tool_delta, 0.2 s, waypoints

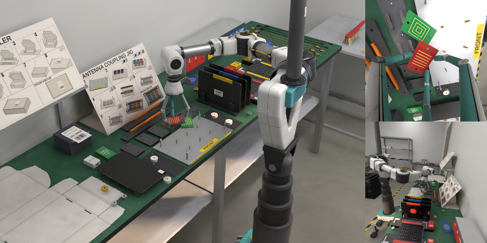R -42 1310 1997, 1 100 -6, 17 -6 -98, 58, tips 0 -48 199, 24 17 199, -25 17 199. Base. Camera 1368, 0 55 84, 100 0 0

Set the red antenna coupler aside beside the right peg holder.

R568386487499494562485t500508499i499494499m499495499 B500500500
